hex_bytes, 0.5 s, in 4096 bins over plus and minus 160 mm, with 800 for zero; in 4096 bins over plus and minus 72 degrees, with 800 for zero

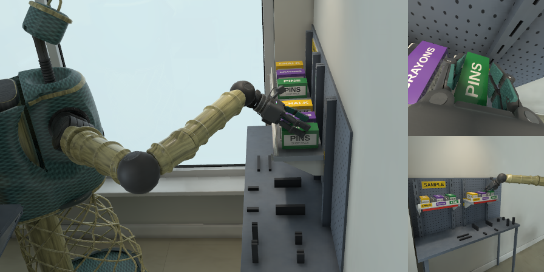R 263 749 1394, 83 54 -9, -11 0 -99, 55. Base. Camera 1898, -4 48 88, 100 9 0

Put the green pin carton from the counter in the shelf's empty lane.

79880A84B7FE80B7FC874800800800
